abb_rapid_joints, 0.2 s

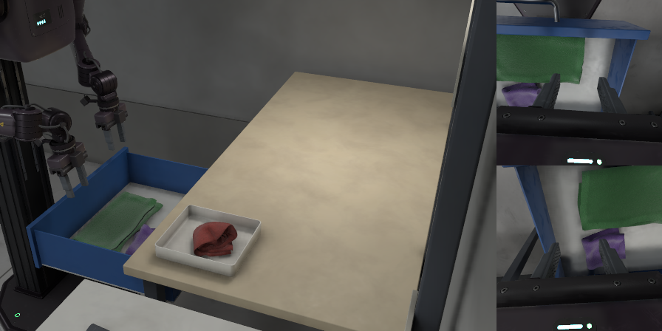R joints -31 27 -16 122 -36 -73 65, 263 -161 861, 14 2 -99, 0 100 2, 56. L joints -37 28 -36 124 25 -73 17, 205 134 851, 10 0 -99, 5 100 0, 54. Torso joints 873. Base. Camera 1221 -1265 1737, -32 80 -50, 93 37 0
T_ROB_R: MoveAbsJ [-31.0,26.7,-16.4,122.2,-36.2,-73.0,64.9], vmax, fine, tool0;
T_ROB_R: g_MoveTo 55.5;
T_ROB_L: MoveAbsJ [-37.3,27.5,-35.9,124.0,25.1,-72.9,16.5], vmax, fine, tool0;
T_ROB_L: g_MoveTo 53.6;
Set_torso [873.1];
Set_base [0.0,0.0,0.0];

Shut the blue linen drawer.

T_ROB_R: MoveAbsJ [-32.3,27.3,-12.2,124.5,-38.1,-71.0,64.8], vmax, fine, tool0;
T_ROB_L: MoveAbsJ [-38.6,36.2,-44.6,126.2,31.4,-68.5,18.2], vmax, fine, tool0;
T_ROB_L: g_MoveTo 18.5;
